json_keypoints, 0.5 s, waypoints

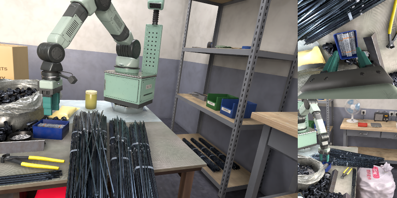R 527 -36 111, 0 0 -100, 88 48 0, 55. Camera 1035 618 375, -88 -41 -24, -44 89 10
{"arm": {"points": [526.6, -36.3, 230.8, 493.7, -54.2, 110.8, 559.5, -18.5, 110.7]}}

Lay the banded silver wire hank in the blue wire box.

{"arm": {"points": [526.6, -35.9, 275.6, 476.5, -63.1, 155.6, 576.5, -8.8, 155.5]}}
